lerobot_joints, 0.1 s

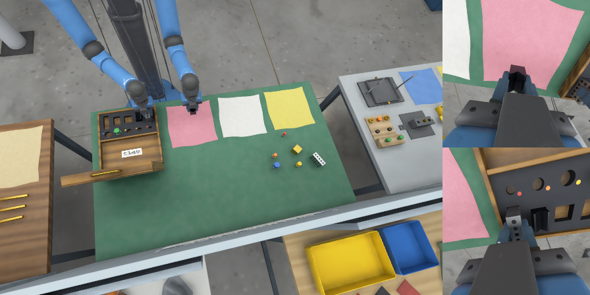R joints -35 12 89 0 -101 34, 434 35 61, 0 0 -100, 2 -100 0, 25. L joints 8 8 105 0 -112 -7, 470 269 112, 0 0 -100, 1 -100 0, 32. Torso joints 801. Base. Camera 1065 226 1166, -32 13 -94, 20 98 7
{"right_j1.pos": -35.3, "right_j2.pos": 12.4, "right_j3.pos": 89.0, "right_j4.pos": 0.0, "right_j5.pos": -101.3, "right_j6.pos": 34.3, "right_grip.pos": 27, "left_j1.pos": 7.8, "left_j2.pos": 7.7, "left_j3.pos": 104.6, "left_j4.pos": 0.0, "left_j5.pos": -112.4, "left_j6.pos": -7.0, "left_grip.pos": 34, "t1.pos": 800.6, "forward.pos": 0.0, "left.pos": 0.0, "turn_left.pos": 0.0}

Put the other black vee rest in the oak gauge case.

{"right_j1.pos": -35.4, "right_j2.pos": 12.4, "right_j3.pos": 88.7, "right_j4.pos": 0.0, "right_j5.pos": -101.1, "right_j6.pos": 34.3, "right_grip.pos": 0, "left_j1.pos": 7.8, "left_j2.pos": 7.6, "left_j3.pos": 104.9, "left_j4.pos": 0.0, "left_j5.pos": -112.6, "left_j6.pos": -7.0, "left_grip.pos": 0, "t1.pos": 800.9, "forward.pos": -0.1, "left.pos": -0.1, "turn_left.pos": 0.0}
